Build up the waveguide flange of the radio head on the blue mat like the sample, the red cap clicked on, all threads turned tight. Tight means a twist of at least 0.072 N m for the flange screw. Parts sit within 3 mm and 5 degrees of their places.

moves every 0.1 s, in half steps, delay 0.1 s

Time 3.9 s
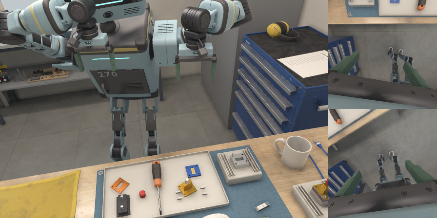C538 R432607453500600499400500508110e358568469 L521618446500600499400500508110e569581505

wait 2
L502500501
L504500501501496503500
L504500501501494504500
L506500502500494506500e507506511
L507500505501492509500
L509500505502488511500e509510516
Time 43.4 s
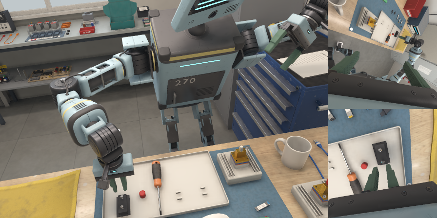C538 R453668367500600500401500485020e408614429 L582594429436571471436429471110e662587500

R500516500
hold
hold
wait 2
R500508500
R499516502
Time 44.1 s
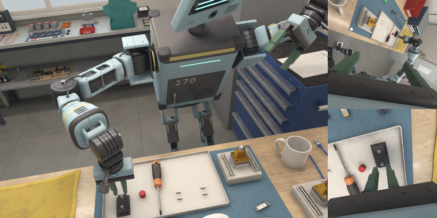C538 R453671366500600500401500485020e408616429 L582594429436571471436429471110e662587500

R499520502
R500520500
R500518500
R500514500
R500508500
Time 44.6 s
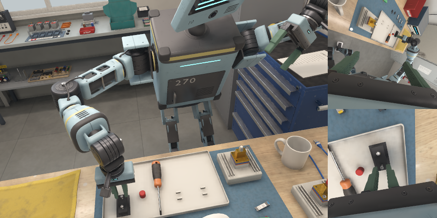C538 R453676367500600500401500485020e408618429 L582594429436571471436429471110e662587500

hold
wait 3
R500498500500500500487
hold
hold
hold
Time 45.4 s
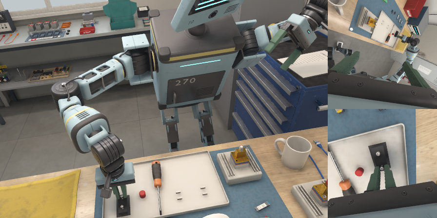C538 R453677367500600500401500485008e408618429 L582594429436571471436429471110e662587500

hold
R500500500500500500497
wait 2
R500486500
R500466500e499480502
R502436501
R509414503
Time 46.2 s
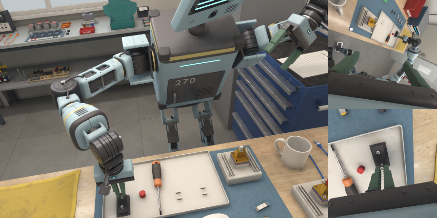C538 R453671367500600500401500485008e408616429 L582594429436571471436429471110e662587500

R535416510
R564430518
R584458526
R597476530
R604488531e544484471
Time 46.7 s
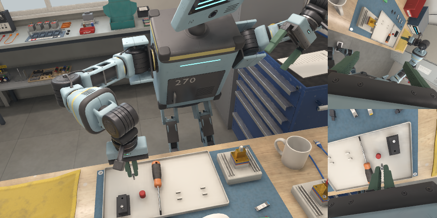C538 R468654371499600500401499485008e413609426 L582594429436571471436429471110e662587500

R606490531e551482469
R605488533e558486468
R604488531501500498500e562488469
R604488531e568486471
R604488531e573482473
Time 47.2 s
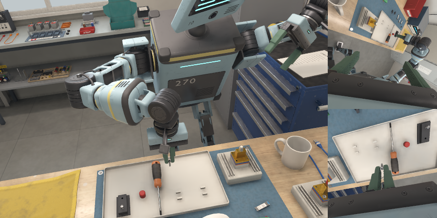C538 R496651380500600500401500485008e428605417 L582594429436571471436429471110e661587500

R605490533
R605492533
R604486531
R604488531
R606488531
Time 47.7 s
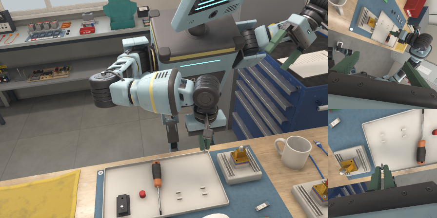C538 R525647389500600500401500485008e449602411 L582594429436571471436429471110e661587500

R604488531
R601488532e594486504
R599492531e593486514
R579512524
R553536517
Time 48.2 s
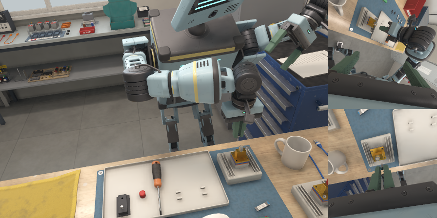C538 R552645397500600500401500485008e476598412 L582595429436571471436429471110e662587500

R527550507
R508560503
R500552500
R498534499
R500516500
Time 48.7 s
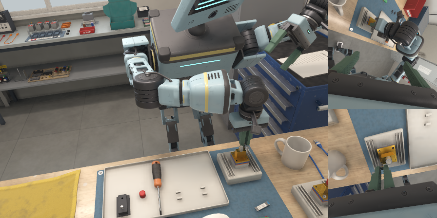C538 R558658399500600500401500485008e482605412 L582594429436571471436429471110e661587500

hold
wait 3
R498500499
R498504499
R500508500
R500512500
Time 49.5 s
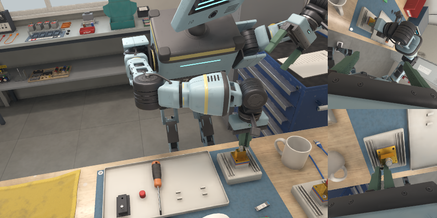C538 R557660399500600500401500485008e482606411 L582594429436571471436429471110e662587500

R500512500
R500514500
R500500500
hold
hold
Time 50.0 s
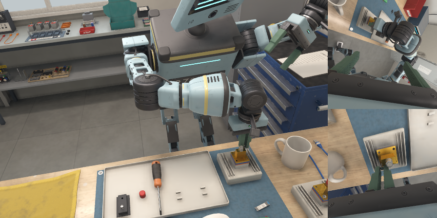C538 R557661399500600500401500485008e482607411 L582594429436571471436429471110e662587500

hold
hold
hold
R500496500
R500494500
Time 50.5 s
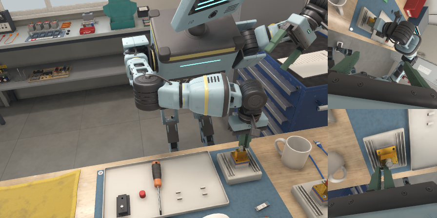C538 R557660399500600500401500485008e482607411 L582594429436571471436429471110e662587500

R500494500
hold
hold
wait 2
R500502500
R500506500
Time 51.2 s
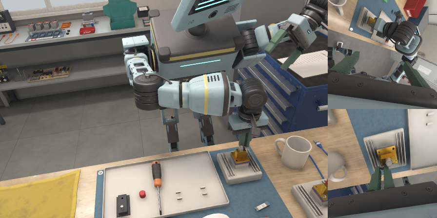C538 R558659399500600500401500485008e482606411 L582594429436571471436429471110e662587500

R500510500
R500510500
R499510502
R500516500
R501500498
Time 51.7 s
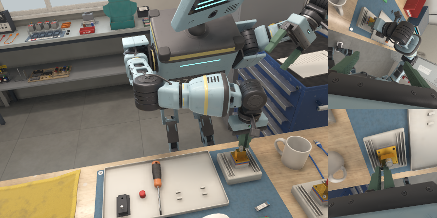C538 R558661399500600499401500485008e482607411 L582594429436571470436429471110e662587500

R501498498502500501504
R500500500
hold
hold
hold
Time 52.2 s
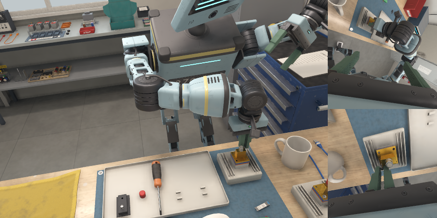C538 R557661399500600500401500485008e482607411 L582594429436571471436429471110e662587500

hold
hold
R500502500
R500504500
R500506500
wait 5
R501504498
hold
R498504499
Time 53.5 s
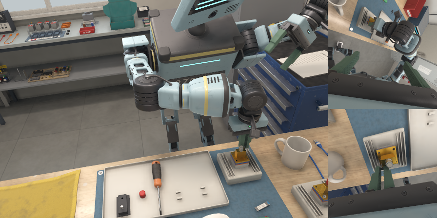C538 R558661399500600500401500485008e482607411 L582594429436571471436429471110e662587500

R497506501
R499506504
R499504504
R501504503
R504504501
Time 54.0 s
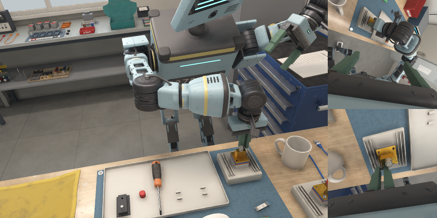C538 R557661399500600500401500485008e481607411 L582594429436571471436429471110e662587500

R504506499
R503504497
hold
R501506496
R501506496
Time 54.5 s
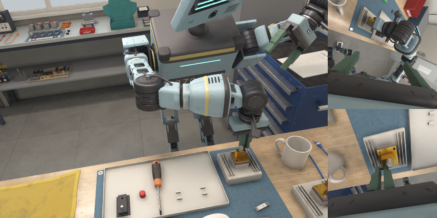C538 R558661399500600500401500485008e482607411 L582594429436571471436429471110e662587500

R499504496
R497504497
R496506499
R494506500
R494504500
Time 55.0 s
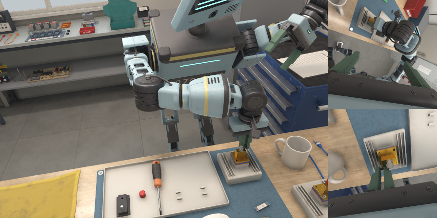C538 R558661398500600500401500484008e482607411 L582594429436571471436429471110e662587500

R497504501
hold
R502506501
hold
hold
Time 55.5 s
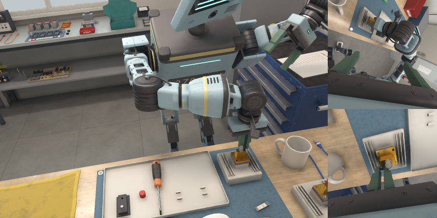C538 R557661398500600500401500485008e481607411 L582594429436571471436429471110e662587500

R499504502
R499504504
R499504504
R498506506
hold
